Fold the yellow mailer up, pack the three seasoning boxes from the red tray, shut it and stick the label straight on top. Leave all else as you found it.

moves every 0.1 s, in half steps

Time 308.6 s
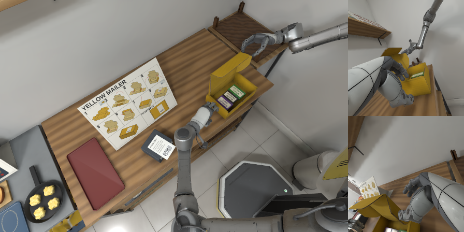C564 R594680433433533433432508573047t513519634i525582635m506582636r488583631e699613402 L544703351548578541462560430048t513481634i524417635m506417635r489417631e511660232

L531514525527520514500
L534514535526522510500
L535516539526520508500
L525520526517514503500
R497498496 L512526508
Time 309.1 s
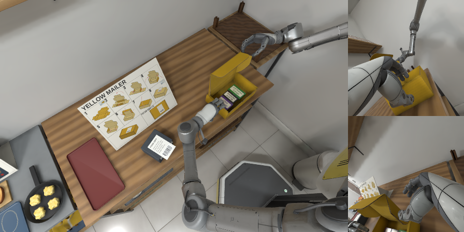C564 R594680434433533433432508573047t513519634i525582635m506582636r488583631e699613402 L551708360551572548448570450048t513481634i524417635m506417635r489417631e519668243

R479496494502496502500 L502530500
R461496486502494502500 L502528498
R469498471 L500518498
R486502456500498500500 Lm500503500
R492502453 Lm500506500
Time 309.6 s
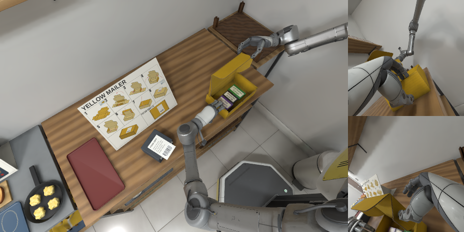C564 R588680428435534432429507571047t513520634i525582635m506582636r488583631e697614402 L551711359551571549449571451051t513481634i525415635m507412635r489417631e521670245

R484502454 Li500504500m500508500
R473504460t500499500 Lm500508500
R464506466t500501500i500498500m500498500r500498500 Lm500509500
R467510475t501505500i500495500m500495500r500495500 Li500504500m500509500
R479516483m500495500 Lm499510500
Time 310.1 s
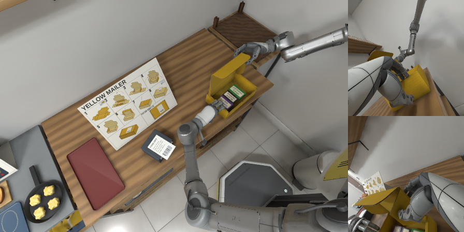C564 R581682419435533431429507570041t514522634i525579635m506579636r488580631e697617402 L551711360551571549449571451050t513481634i525416635m507413635r489417631e521670245

R484516489i500495500m500495500r500495500 Li500505501m499511500
R485514493t500499500i500495500m501495500r500495500
R483514493i500495500m501495500r500495500 Lm499512499
R485514493t500498500i500495500m500494500r500495500
R491508493i500495500m500494500r500495500 Li500504499m500512498
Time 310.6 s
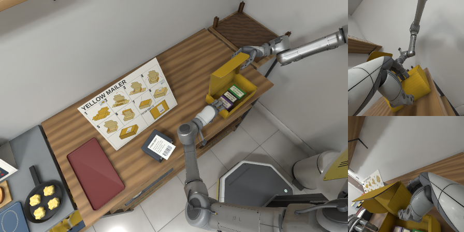C564 R578686417435533431429507570034t514521634i525571635m507570636r488572631e693621401 L551711360551570549449571451049t513481634i525417636m507415636r489417631e521670245

Ri500495500m500494500r500495500 Lm500513498
Ri500495500m500499500r500495500
Rt500504500i500499500m500499500r500494500 Lm499513498
Rt501516497i499495498m500496498r500495500 Lm499514498
R498500498t503528493i498488495m499492496r500496499 Li499503499
